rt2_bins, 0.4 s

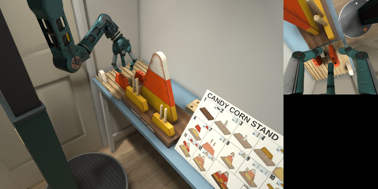R 383 7 202, 2 -10 -99, -49 87 -10, 51, tips 0 -34 153, 29 17 152, -30 17 152. Base. Camera -182 -746 780, 52 58 -63, 73 -68 -2

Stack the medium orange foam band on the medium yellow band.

0 148 169 91 87 121 114 165 128 128 128 128 128 128 128 128 128 128 128 128
